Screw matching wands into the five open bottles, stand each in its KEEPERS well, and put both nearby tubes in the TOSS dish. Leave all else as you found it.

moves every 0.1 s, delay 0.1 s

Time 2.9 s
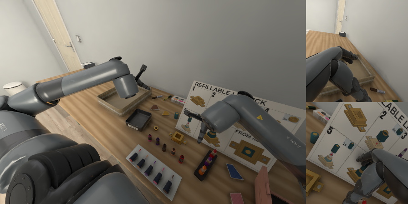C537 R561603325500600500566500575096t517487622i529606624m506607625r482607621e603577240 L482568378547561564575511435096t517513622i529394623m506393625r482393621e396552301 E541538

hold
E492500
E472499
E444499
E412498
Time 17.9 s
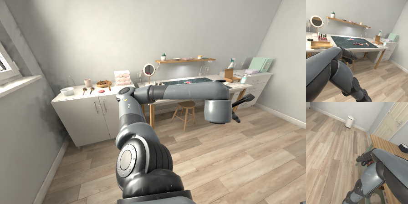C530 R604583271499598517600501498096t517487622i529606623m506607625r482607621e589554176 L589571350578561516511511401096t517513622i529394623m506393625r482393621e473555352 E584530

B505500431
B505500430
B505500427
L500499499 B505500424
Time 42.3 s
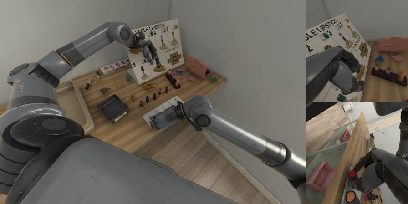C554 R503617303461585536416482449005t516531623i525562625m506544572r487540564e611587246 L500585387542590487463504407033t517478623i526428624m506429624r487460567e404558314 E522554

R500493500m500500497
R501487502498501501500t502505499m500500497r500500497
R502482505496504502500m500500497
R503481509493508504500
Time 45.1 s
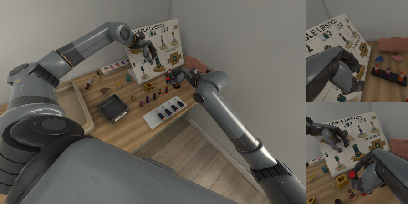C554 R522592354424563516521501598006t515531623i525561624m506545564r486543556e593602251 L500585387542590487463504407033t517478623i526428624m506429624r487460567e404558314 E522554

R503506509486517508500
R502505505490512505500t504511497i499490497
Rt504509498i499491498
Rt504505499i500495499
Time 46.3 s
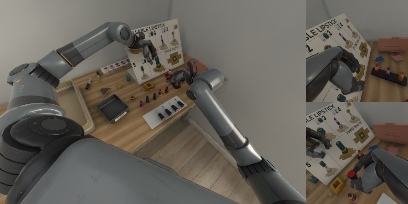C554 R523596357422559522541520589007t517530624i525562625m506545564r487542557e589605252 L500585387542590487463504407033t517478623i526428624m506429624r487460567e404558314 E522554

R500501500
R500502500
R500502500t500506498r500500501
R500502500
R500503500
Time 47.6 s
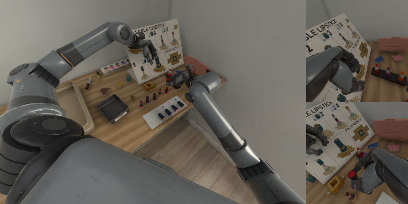C554 R523601357422559522540520589007t516530623i525562625m506545564r487542558e588606250 L500585387542590487463504407033t517478623i526428624m506429624r487460567e404558314 E522554

R500506499
R500505500
R500505500
R500505500
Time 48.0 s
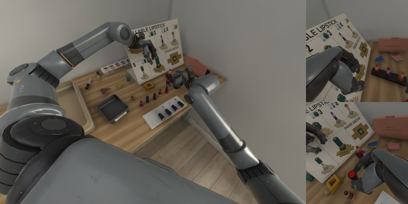C554 R523603357422559522540520589007t516530623i525562625m506545564r487542558e588607249 L500585387542590487463504407033t517478623i526428624m506429624r487460567e404558314 E522554

R501505500
R500504500
R500503500
R500502500
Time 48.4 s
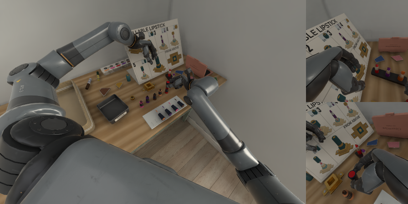C554 R523605357422559522541520589007t516530623i525562625m506545564r487542558e588608249 L500585387542590487463504407033t517478623i526428624m506429624r487460567e404558314 E522554

R500503499
hold
hold
R500501500
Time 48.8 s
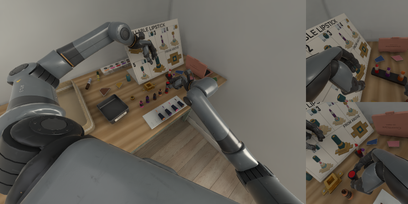C554 R523606357422559522541520589007t516530623i525562625m506545564r487542558e587608248 L500585387542590487463504407033t517478623i526428624m506429624r487460567e404558314 E522554

R500503500t501502499i500497499
R500503500t500499500i500501500
R500502500t500499500
Rt500499500i500502500
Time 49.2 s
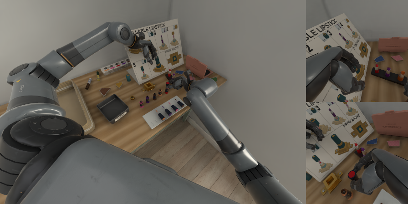C554 R523607357422559522540520589009t516529623i525563625m506545564r487542558e587608248 L500585387542590487463504407033t517478623i526428624m506429624r487460567e404558314 E522554

R500501500t500498500i500502500
R500503500t500496500i500504500
R500505500500500499500t500495500i500506500m500499505r500499504
R499508500m500500506r500498506
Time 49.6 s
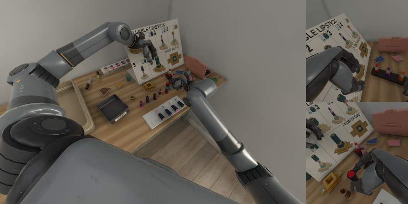C554 R523608357422559522541520589014t516525623i525567625m506545565r487542559e587608247 L500585387542590487463504407033t517478623i526428624m506429624r487460567e404558314 E522554

R499510500500500498500m500500506r500498506
R499513500500500498500t501499501m500500505r500499505
R499514501499500498500t501503501i500497500m500499505e501500499
R499513501499500498500t501505500i500495500r500500502
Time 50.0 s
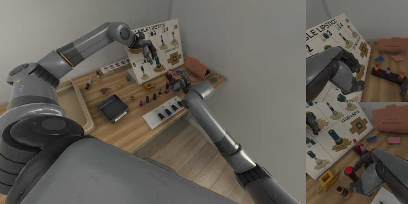C554 R523614358424561522541519589017t517523624i526570625m506544573r487540566e587609247 L500585387542590487463504407033t517478623i526428624m506429624r487460567e404558314 E522554

R499510500t500506500i499495500
R500506500t500505500i500494500
R500504500t500504500i500494500
Rt500504500i499494500 L502499496500498500500
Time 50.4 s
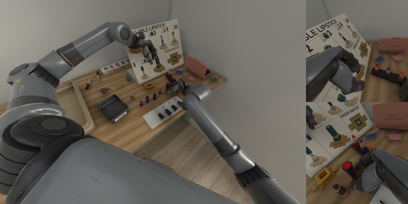C554 R523617358425562522541519589007t517529624i525563625m506544575r487540567e587609246 L500585387542590487463504407033t517478623i526428624m506429624r487460567e404558314 E522554

R500500499500500499500t500501499i500498499 L505498491500496500500
R500498499t500507498i499494497m500500499r500500499 L509495485500492500500
R500495500t501512496i499489495m500500497r500500497 L513493479499489500500
R500487500t502515496i499486495 L516492472499486500500
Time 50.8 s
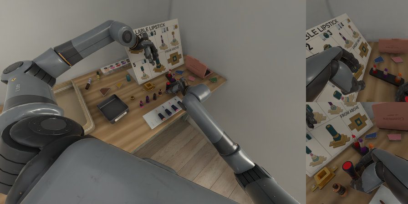C554 R523616358425563522541519589005t516531623i525561624m506544574r487540566e587609247 L504584381543590491474503403033t517478623i526428624m506429624r487460567e403554313 E522554

R499479499m500500497r500500497 L519491467499484501500
R494472495m500500497r500500497 L520490465499483501500
R489470491m500500497r500500497 L520490466499483500500
R482473487m500500497r500500497 L518491469499484500500
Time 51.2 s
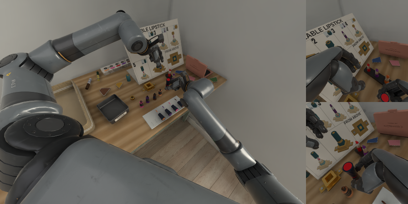C554 R520605356425563522542519589004t515532623i525561624m506544570r487540562e586608250 L512580367543590502499502400033t517478623i526428624m506429624r487460567e405550316 E522554

R478477485 L516492472499485500500
R485486490t504513496m500500497r500501497e498499504 L510495483500491500500
R495495496e501498502 L504498494
hold
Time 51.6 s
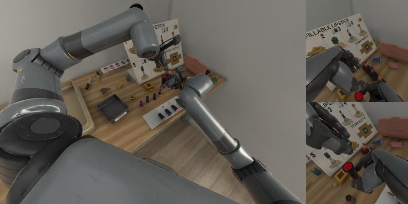C554 R514599351425563522542518589004t516532623i525561624m506544567r487541558e585607252 L516577360542590508513503401033t517478623i526428624m506429624r487460567e411550321 E522554

Rm500500497r500501498
L499500499500499500500t500498500i500502500m500502500
R499500500499500501500 L497502493500495500500t500497500i500501500m500501500r500500499
R498501501497500501500m500501499r500501500 L495504487499490500500t500491498i500503499m500504499r500500498
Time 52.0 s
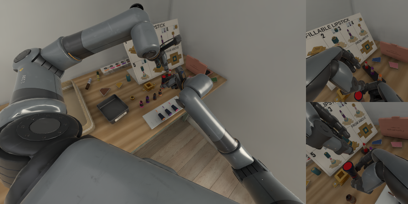C554 R514599351425563521541519589004t516532623i525561624m506544564r487542556e585607252 L515578358542590509516503401031t517477623i526429624m506430624r487460567e411550320 E522554

R498501501495499501500 L494506481499486501500t500499500i500500501m500500501r500500499
R498500501495499500500 L494508480500485501500t500494499i500503500m500503500r500500499
R498500500497500500500 L496510487500490501500t500504501i500500501m500499501r500500501
R499500500 L498511495t500499500i500501499m500502499
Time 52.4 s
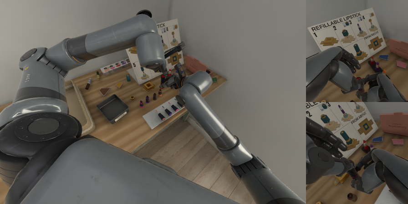C554 R513599351424563517541525588004t516532623i525561624m506545563r486543557e584606254 L513581352539590517535503406024t517472623i525431625m506432624r487460566e414551323 E522554

L499512499t500493499i500504499m500504499r500500499
L500513500500500500500t500497501i500505500m500505500r500500501
L501511500t500498501i500503501
L500509499t500505501i500503501m500498501r500500501
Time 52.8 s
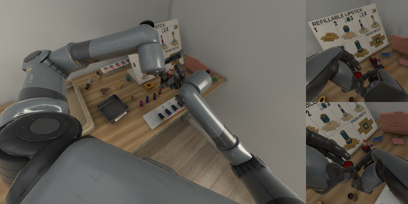C554 R513600352424563517541525588004t516532623i525561625m506545563r486543557e584606254 L513586352539591517535502406019t517470624i525435625m506435624r487460567e414553322 E522554

L500505500i500505500
L500502500t500493498i500503499m500503499r500500499
Lt501484496i500506498m500509497r500500497
R500500500500499500500 L500500500500501500500t502478494i499507497m500511496
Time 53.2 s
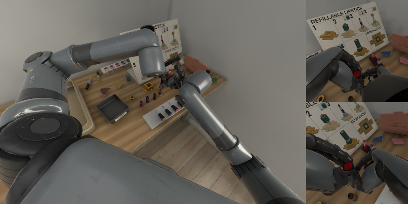C554 R513600352424563517541525588004t516532623i525561625m506545563r486543557e584606254 L513588352539591517535502406015t517469623i525438624m506436624r487460566e414553322 E522554

R500501501500492500500 L500500500500508500500t501488497i500506498m500506498r500500497
R500501502500484500500 L499500500500516500500t501490497r500500497
R500501504499472500500 L499500501499528500500t501490497m500507498r500500497
R500501505499463500500 L499500502499538499500t501487496i499507498r500500497
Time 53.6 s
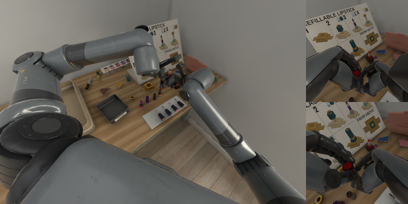C554 R513600352423564497518526595004t516532623i525561625m506545563r486543557e588602258 L513588351541591506511501401014t517468623i525438624m506436624r487460562e406551317 E522554

R500500506500460500500 L499499502499541499500t502485495i499508497m500508497r500500497
R499500506501460500500 L500498503500540499500t502484494m500509496
R498499505500461500500 L500498503500538498500r500499498e493509492
R497500504500464500500 L500498503500536497500t502486496i499506498m500508497
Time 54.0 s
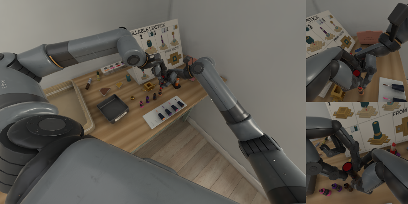C554 R513600352438564455462526589005t516531623i525560624m506545563r486543557e587588272 L513588351537591480453500412013t517468623i525439624m506437624r487460559e399549310 E522554

R497500502500472500500 L500498503500528498500t501494498i500503499m500503499
R498500501500482500500 L501499502500518499500t500501500i500499500m500499500r500501501
R499500499500491500500 L501498500500509499500i500499500m500498500
R500500499t504514496 Lt500501500i500498500m500498500
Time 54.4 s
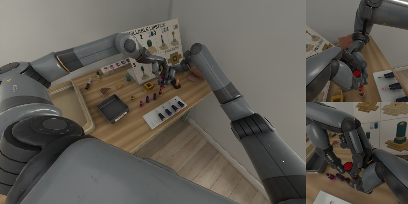C554 R513600352454563438437525573005t516531623i525560624m506545563r486543557e579580281 L513588351532590469429501430017t517470623i525437624m506435624r487460559e401556311 E522554

Lt500501500i500498500m500498500
Lt500504500i500496500m500496500
R501500500500508500500 L500501499500492500500
R502500498500519500500 L500501499500481501500m500498500
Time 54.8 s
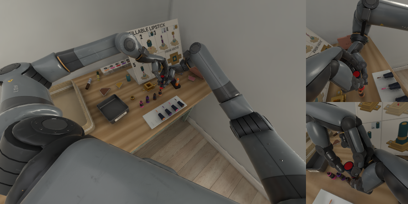C554 R513600352451563440440526576005t517531623i525560624m506545563r486543557e581581279 L513588351533590471432501426024t517473623i525434624m506432624r487460559e400555310 E522554

R503500496500528500500 L500500497500472501500t500502500i500498500r500500503
R503500495500534500500 L500499495500466501500t500502500r500500505e498486499
R502500494500538500500e513517479 L500500496500462501500i500498500r500500505e506504506
R501500494500543500500e509531462 L500500499500457501500m500499500r500500504e518514518
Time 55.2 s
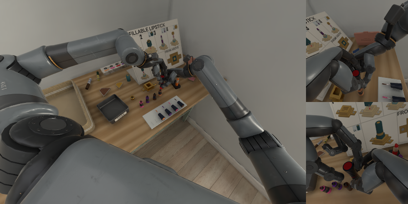C554 R513601352430564470483526595005t517531623i525560624m506545563r486543557e590593266 L513589351541590490475500403027t517475623i525432624m506431624r487460564e399551311 E522554

R501500494501546501500e497535466 L500500500501454500500t500498501i500501501m500502501r500500503
R500499494501539501500 L501499499501461500500t500496501i499507501m500504501
R499498496500528501500 L501498498501471501500i499509500m500505500
R498500499500515500500 L500500499500484502500t500495500i499506500m500506500
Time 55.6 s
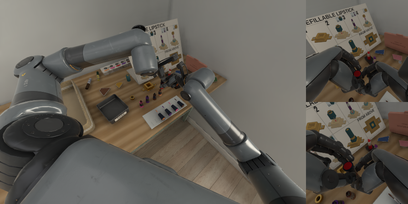C554 R513599351424563513537525589005t517531623i525560624m506545563r486543557e587604255 L513588352541590515531502405020t517472624i525437625m506434625r487460566e412556321 E522554

Lt500498499i500502499m500502499
Lt501492498i500503499m500503499r500500499
Lt501488497i500506498m500505498r500500497
Lt501487496i499507498m500506497
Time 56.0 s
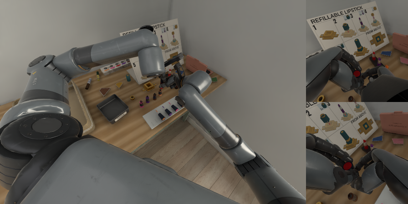C554 R513600351425563517541525588005t517531623i525560624m506545563r486543557e587605255 L513588352539591517535502406015t517469623i525438624m506437624r487460565e414556322 E522554

Lt501487496i499508497m500507497r500500497
R500500501500496500500 L500500500500504500500t502487496i499508498m500507497r500500497
R500500502500488500500 L500500500500512500500t502487496r500500497
R501501503499478500500 L500500500500522499500t502486496r500500497
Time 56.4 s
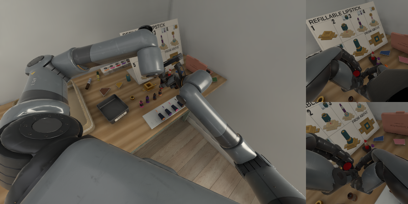C554 R513600352424564511534525591005t517531623i525560624m506545563r486543557e588603256 L513588352540591514528502404014t517468623i525440624m506437624r487460561e412555320 E522554

R500501504499467500500 L499500501499533499500t502485495i499508497m500508497r500500497
R499501505500461500500 L499500502499540500500t502483495i499509497m500509497
R499500506500459500500 L499499502499541499500r500499498
R499500506500460500500 L500498503499539498500
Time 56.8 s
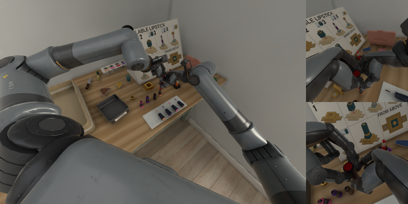C554 R513601352430564469482526595005t517531623i525560624m506545563r486543557e591592266 L513589351540591489473500404013t516468623i525440624m506437624r487460558e400551311 E522554

R498499505500463500500 L500498503500537498500r500499499
R498499503500468501500 L500498503500532498500t502490497i500505498m500506498
R498500501500477501500 L500499502500522498500t500498500i500501500m500501500
R499500500500486500500 L501499500500514499500t500501500i500499500m500499500r500501501
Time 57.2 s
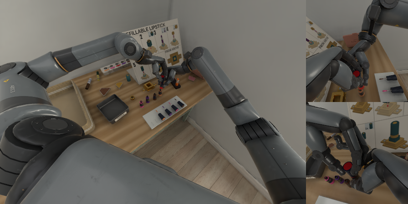C554 R513600352450563440440525576005t517531623i525560624m506545563r486543557e582580279 L513588351533590471433501426014t517469623i525439624m506437625r487459557e400556310 E522554

R500500499500494499500 Lt500501500i500498500m500498500
Lt500501500i500498500m500498500
L500500499500500500500t500502500i500497500m500497500
R500500500500504500500 L500500500500497500500t500506500i501493500m500495500r500500502
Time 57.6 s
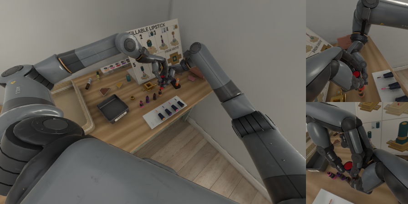C554 R513600352454563438437526573005t517531623i525560624m506545563r486543557e580579281 L513588351532590469429501430019t516471624i525437625m506434625r487460558e401558311 E522554

R501500500500513500500 L499500499500487500500t500505500r500500505
R503500498500523500500 L499500498500477501500m500498500r500500506
R503500495500532500500 L500500496500469501500r500500505e495483496
R503500494500537500500 L501500496500464501500r500500503
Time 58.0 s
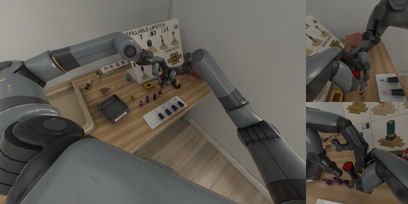C554 R513600352437564456463526589005t517531623i525560624m506545563r486543557e589587272 L513588351539590480454500411029t516476624i526431625m506431625r487460564e398551309 E522554

R502500494500541500500e516527463 L500500498500459501500r500500502e512511512
R500500494500545500500e504529465 L500500499501454501500t501500500
R499499495500542501500 L500499499501456500500t501494500i500504500m500505500r500500501
R499498496501533501500 L501498499502466500500
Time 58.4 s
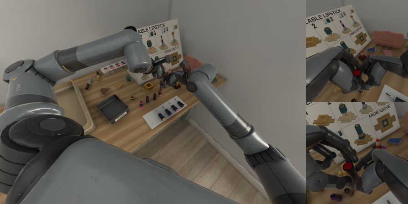C554 R513600352423564502523526594005t517531623i525560624m506545563r486543557e592599257 L513588351542590508516501401027t517475624i525431625m506432625r487460566e408557317 E522554

R499499498501521500500 L501499499501479501500t500495500i500505500m500505500
R499500499500509500500 L500500499500491501500t500496500i500505500m500505500
R499501500 Lt500496500i500505500
Lt500496499i500501500m500502499
